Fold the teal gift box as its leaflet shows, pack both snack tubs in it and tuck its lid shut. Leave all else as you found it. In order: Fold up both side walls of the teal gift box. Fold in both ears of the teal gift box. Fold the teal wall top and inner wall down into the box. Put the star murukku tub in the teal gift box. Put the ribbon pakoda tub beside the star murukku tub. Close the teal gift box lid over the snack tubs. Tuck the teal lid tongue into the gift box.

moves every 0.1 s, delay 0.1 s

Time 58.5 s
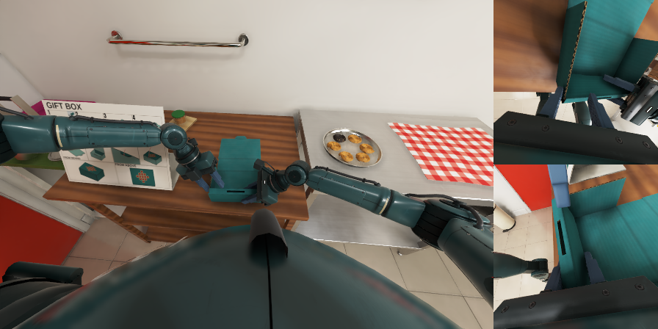C550 R497635324430571506508499600033e596583279 L474624326540590485591459500047e393543299 E505550

hold
hold
R497505498499496501500 L502504497503510496500
R496504497499494502500 L501505495506517495500
R495504497499495502500 L501505497504513496500
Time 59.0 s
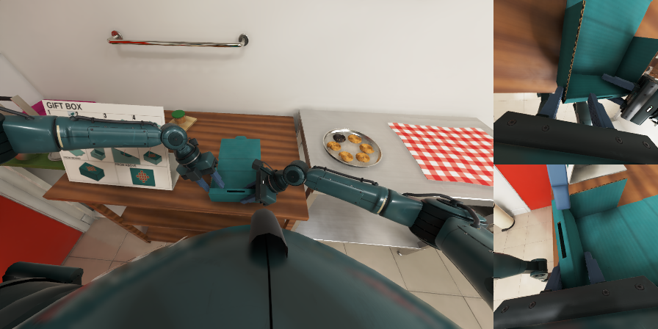C550 R497635324430572504505499600033e596582280 L474624325541590484590458490047e392544299 E505550

R495504499 L502506498502506497500
R495504499 L502509499
R495504500499499501496 L502512499499501499500
R496504501500499501500 L502512500498499500500
R496504502501499502490 L502511500497496501500
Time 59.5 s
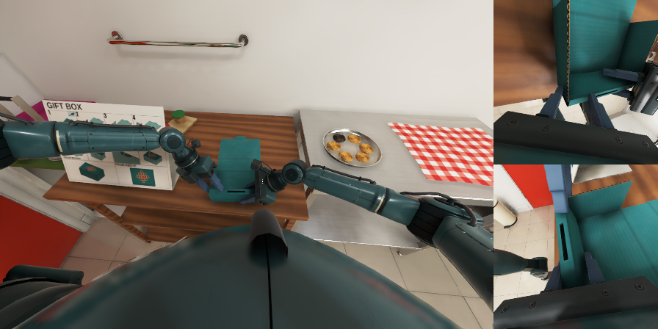C550 R496635324431572503502498600030e595583280 L473626325542589484588455482047e392545298 E505550

R496504502501500502500 L502511501497495502500
L503509499496495502500
R498505502501500502500 L503507499497495501500
R498505502501500502495 L503507500497495502500
L503508500497496502500
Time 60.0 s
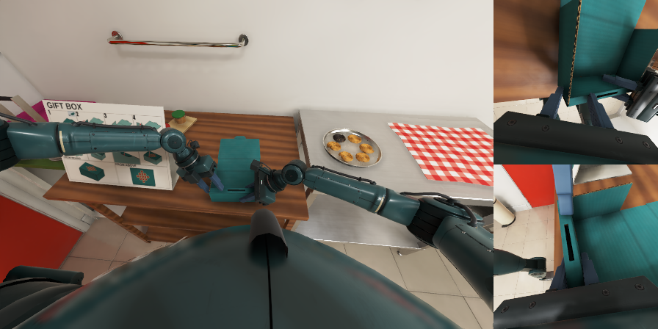C550 R496635324430572505502495600021e595583280 L474627326543589484589456492046e392546299 E505550

R498505501499500501500 L503509500497496502500e504499504
L503511501e507500506
L503513501
hold
hold
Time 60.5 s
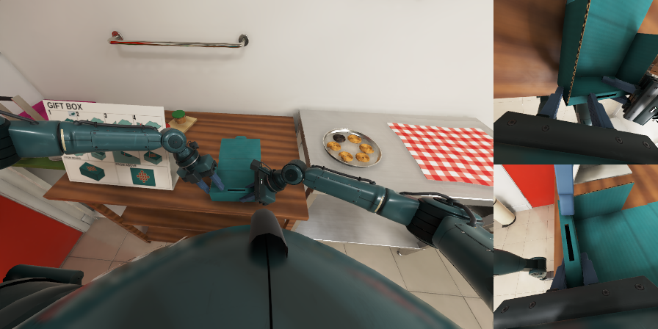C550 R496635324431572504502497600021e595583281 L474627326543589483590456496046e393545299 E505550

hold
R499505502499499502500 L502512501499497503500
R500504502498499502500 L502513502498495503500
R500504503498499502500 L501512503497494503500
R500503503497499502510 L500512503497494504500
